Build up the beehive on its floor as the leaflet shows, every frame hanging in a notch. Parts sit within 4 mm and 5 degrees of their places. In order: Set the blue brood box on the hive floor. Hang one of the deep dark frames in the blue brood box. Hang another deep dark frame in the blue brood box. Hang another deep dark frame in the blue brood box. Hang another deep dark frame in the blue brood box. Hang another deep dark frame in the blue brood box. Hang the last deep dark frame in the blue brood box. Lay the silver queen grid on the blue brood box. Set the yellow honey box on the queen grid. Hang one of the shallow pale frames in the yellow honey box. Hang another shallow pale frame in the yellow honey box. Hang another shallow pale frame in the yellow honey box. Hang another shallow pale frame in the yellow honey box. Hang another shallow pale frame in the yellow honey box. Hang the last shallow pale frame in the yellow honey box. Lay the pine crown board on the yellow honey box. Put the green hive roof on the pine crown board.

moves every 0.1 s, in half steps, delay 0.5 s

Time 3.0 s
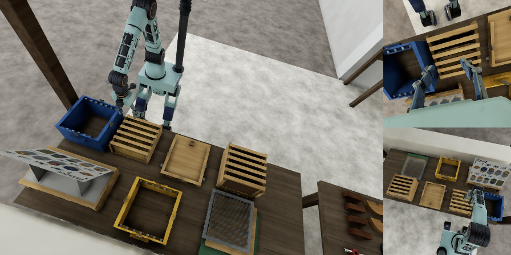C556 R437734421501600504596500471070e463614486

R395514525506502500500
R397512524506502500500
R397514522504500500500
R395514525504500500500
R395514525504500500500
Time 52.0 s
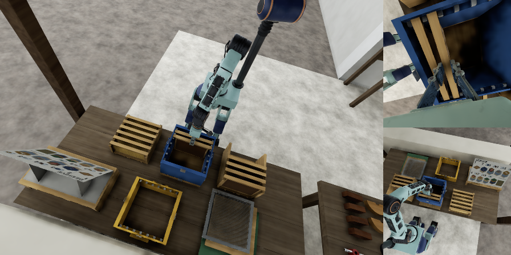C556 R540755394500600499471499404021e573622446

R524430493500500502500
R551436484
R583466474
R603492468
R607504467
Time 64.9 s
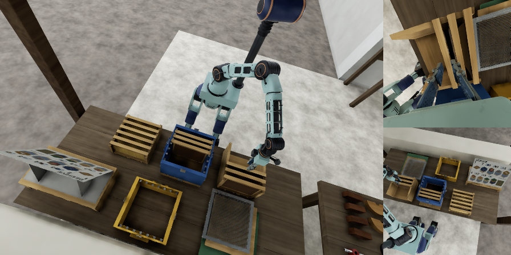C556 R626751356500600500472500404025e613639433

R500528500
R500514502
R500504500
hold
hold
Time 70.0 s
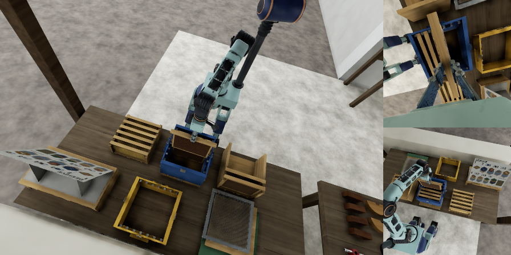C556 R535713376500600499471499404021e577620450

R498574502
R500548502
R500522502
hold
hold
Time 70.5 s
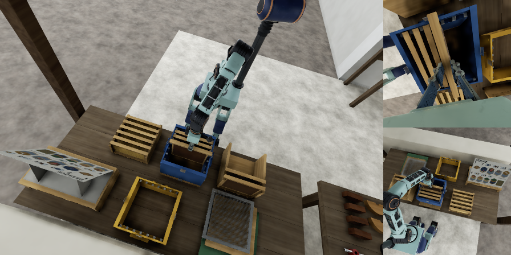C556 R535741376500600500471500404021e576626441

R500498500
hold
R500502500
R500508500500500502500
R500514500
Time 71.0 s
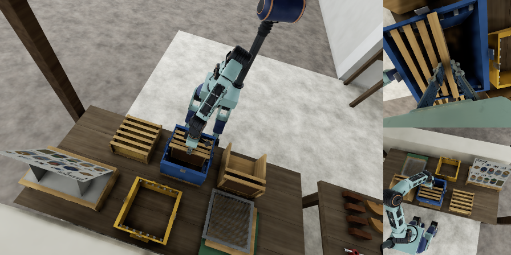C556 R535750376500600500472500404021e574629436

R500516500
R500516500
R500514500
R500508500
hold
hold
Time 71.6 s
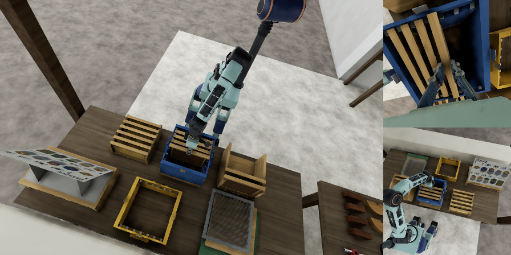C556 R535752376499600500472500404021e575630435

hold
hold
R500500500500500500510
R500500500500500500504
hold
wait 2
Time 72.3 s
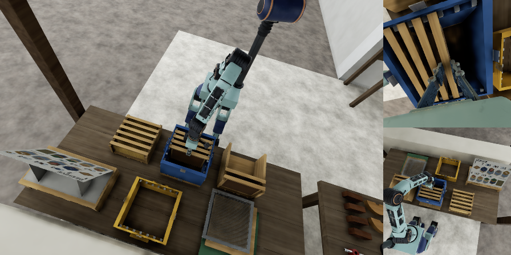C556 R535755376500600500471500404021e574631434

hold
hold
hold
R500498500
R500484500
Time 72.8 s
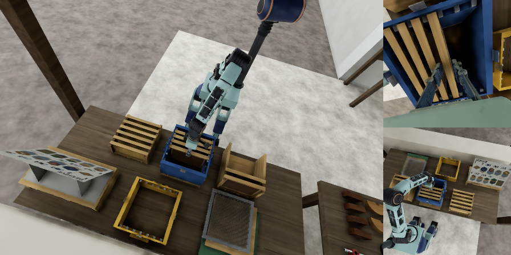C556 R535755376500600500471500404031e574631434

R502464500
R514440493
R532428489
R563446477e539484518
R591480468
R606502461
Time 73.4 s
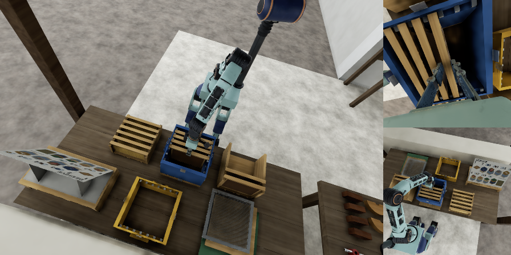C556 R535754376500600500471500404025e574631434

R609508463
R605510465
R607510463
R604510462
R605514463
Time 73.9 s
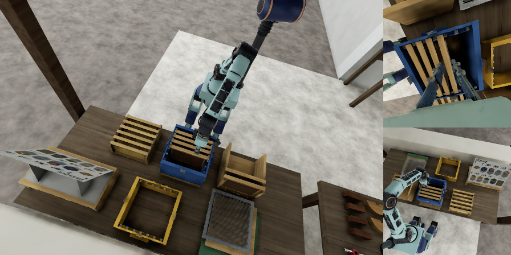C556 R547740372500600500471499404025e582626440

R605516463
R605518463
R605518463
R603520466498498498500
R601518466
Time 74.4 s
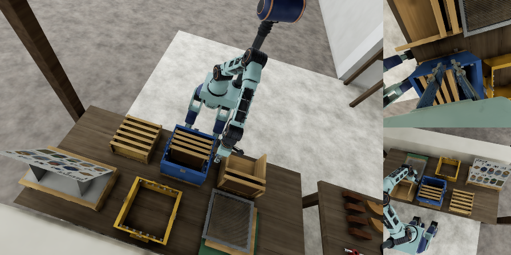C556 R576743362499600500471500404025e594630436

R593518466
R573514475
R549510484
R526504491
hold
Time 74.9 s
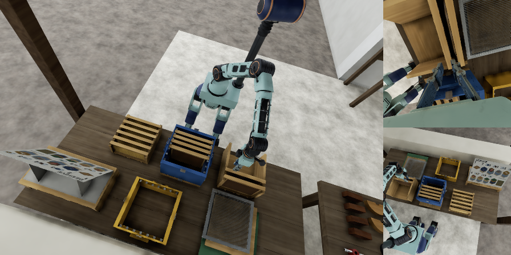C556 R605747352500600500472500404025e606638431

hold
hold
hold
R500514500500500500508
R500528500
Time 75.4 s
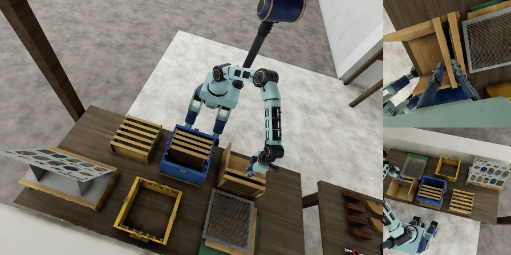C556 R622751346500600500472499404025e613646427

R500538500
R500538500500502500500
R498534500
R498528500
R500516500
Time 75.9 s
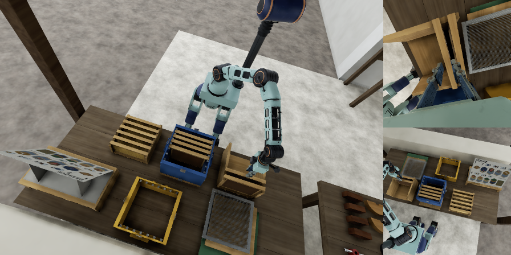C556 R622752346500600499472499404027e613647426

hold
R500500500
hold
R500500500500500500467
hold
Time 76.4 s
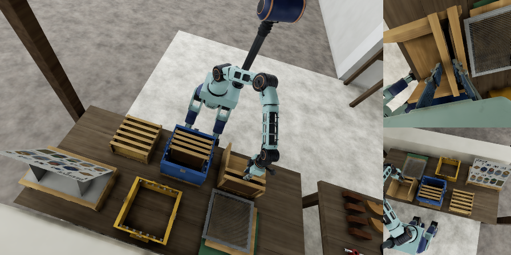C556 R622761346500600500471500404033e614651424

hold
hold
hold
hold
R500496500
R500482500
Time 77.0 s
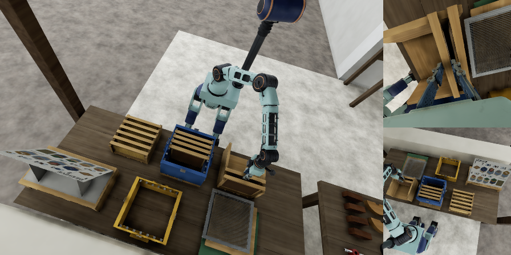C556 R622762346500600499471499404021e614651424

R500462500
R500432500
R500410500
R500396500
R500392500
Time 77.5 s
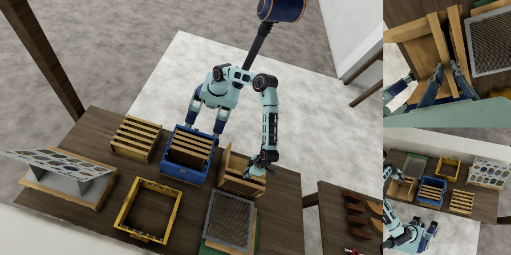C556 R622761346500600500471500404021e614651424

R498392500
R492394502
R470400507
R446412512
R425432517
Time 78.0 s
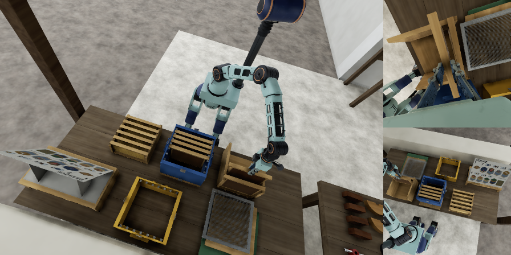C556 R622740346500600499471499404021e612643429

R409448522
R401468524
R397480524
R395490525
R395498525
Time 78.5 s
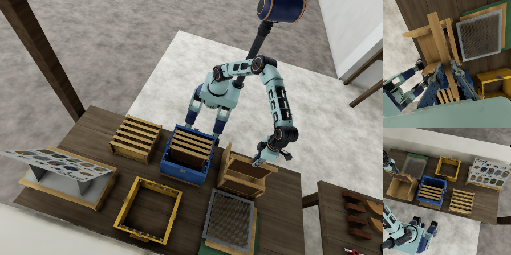C556 R614713348500600499471499404021e607635435

R395500527
R395498527
R395498525
R393500525
R395500525e472498501
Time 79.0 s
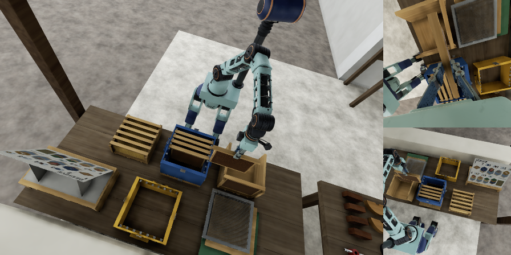C556 R586707354501600499471499404021e596626441

R397500526e474500497
R399500526
R405500522500500502500
R429498517
R454498512
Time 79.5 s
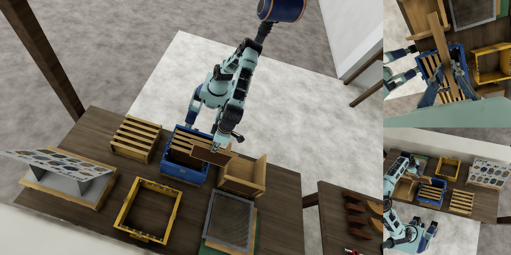C556 R557707361501600499471499404021e586623444

R478498505
hold
hold
hold
R500518500
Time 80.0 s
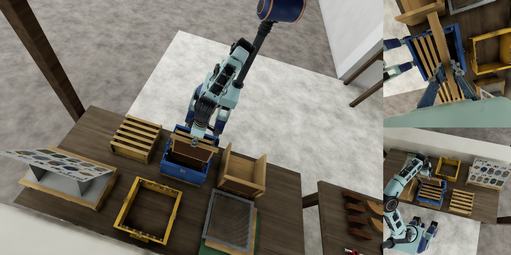C556 R534707367500600499471499404021e578624443

R500540500
R502566500
R502588500
R500602500
R500606500
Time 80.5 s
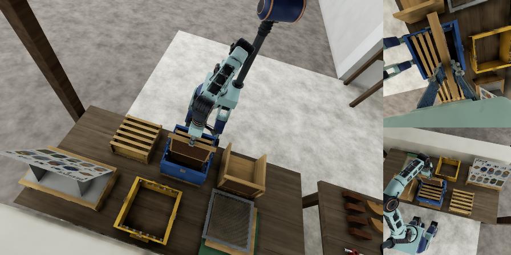C556 R532707367499600499471499404021e577624443

R500602500
R500594500
R500572500
R500548502
R500522500
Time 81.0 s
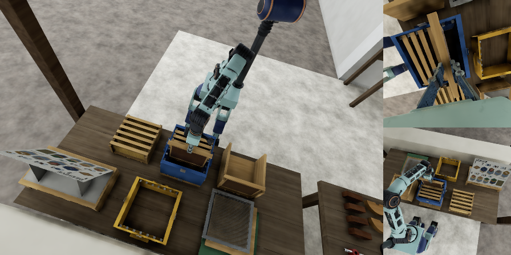C556 R532730367500600499471499404021e576628438

R500506500
hold
hold
hold
R500504500
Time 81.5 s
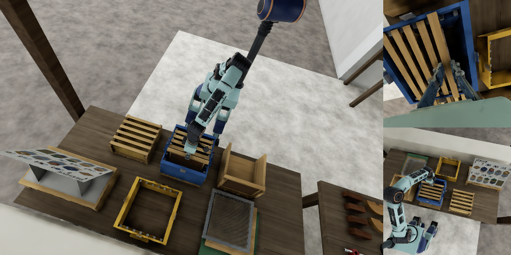C556 R532750367500600500471499404021e575634430

R500512500
R500516502
R498516502
R498514500
R500512500
R500506500
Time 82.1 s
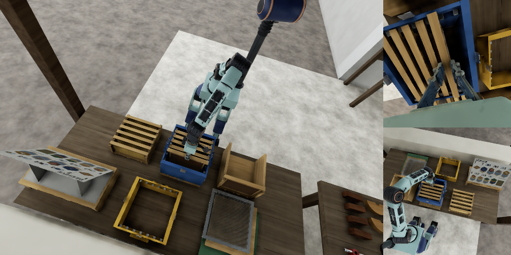C556 R532751367500600499471499404021e575635430

hold
hold
R500502500500500500510
R500502500500500500504
hold
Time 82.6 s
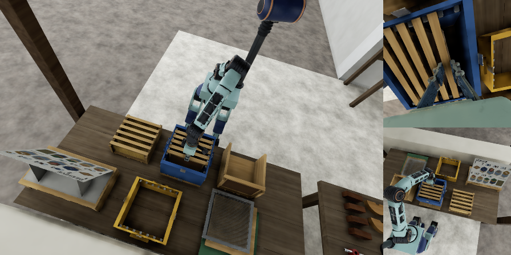C556 R532755367500600499471499404021e574637428

hold
hold
hold
R500490500
R500472500
R508448496
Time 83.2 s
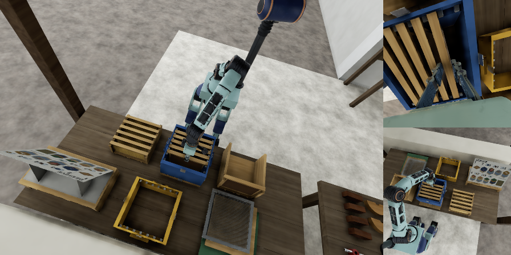C556 R532755367500600500471499404025e574637428

R524430491
R551436482
R581468471
R600494462
R606506459
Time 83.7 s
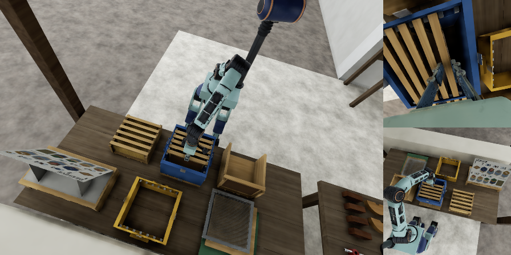C556 R532752367500600499471499404025e574636429

R606508461
R604510462
R604510460
R604512462
R604514462
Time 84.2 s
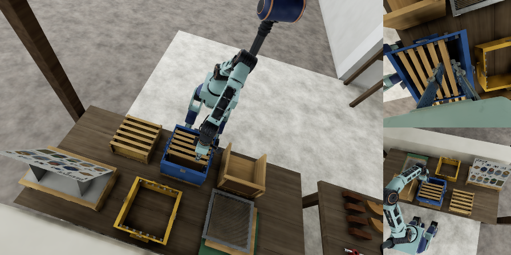C556 R548741361500600499471499404025e583632433

R604518462
R602520462
R600518462
R600518462
R597520466
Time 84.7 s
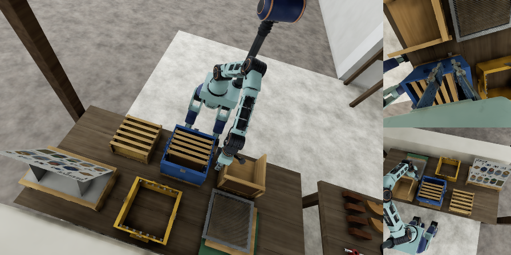C556 R577743351499600500471500404025e595637429

R581516471
R559512477498498498500
R533506487
R514502495
hold
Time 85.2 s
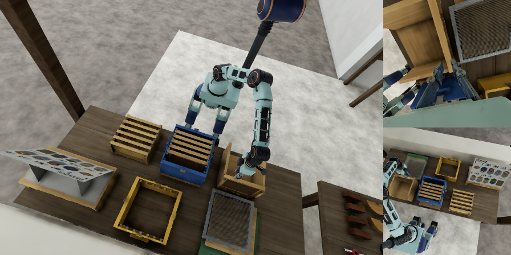C556 R605748340499600500471500404025e606648423

hold
hold
R498514498500500500508
R500528498
R500538500
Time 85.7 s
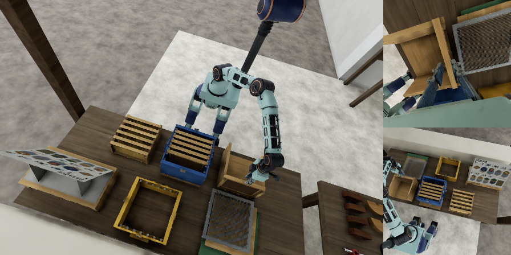C556 R619751335500600499472499404025e612655420

R500540502500502500500
R500536500
R500528500500500500500
R500516500
hold
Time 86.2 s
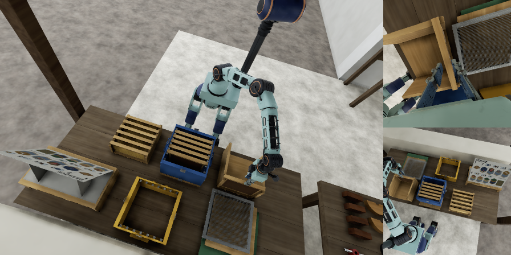C556 R619753335500600499472499404033e612656419

hold
hold
hold
R500500500500500500467
hold
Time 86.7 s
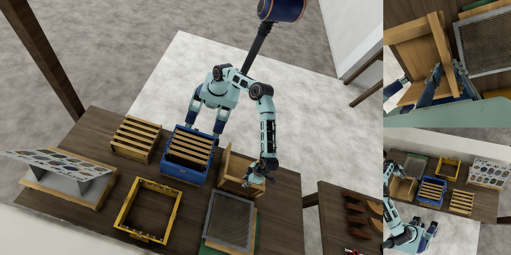C556 R619762335500600499472499404033e612660417

hold
hold
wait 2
R500490500
R500474500
R500448500
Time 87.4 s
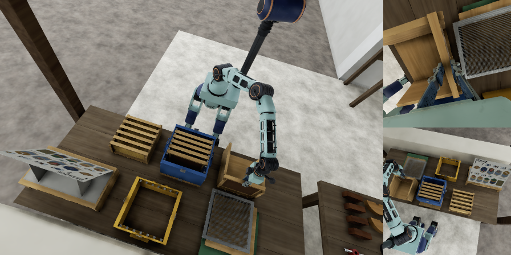C556 R619762335500600499472499404021e612660417

R500420500
R500400500
R500394500
R498392500
R494390500
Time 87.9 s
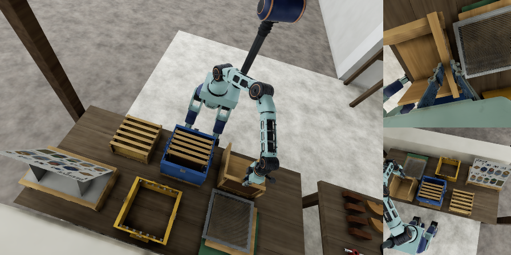C556 R619760335500600499472499404021e612659418

R480396505
R460406510
R437420517
R417440524e471460523
R405460526
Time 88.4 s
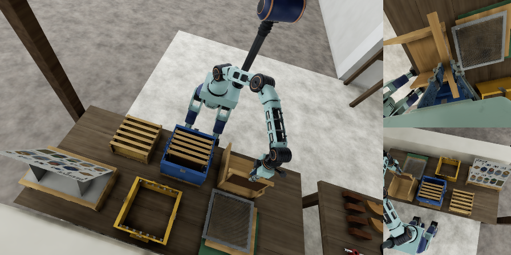C556 R619734335500600499472499404021e610650422

R399474526
R395486527
R393494529
R395498529
R397498528
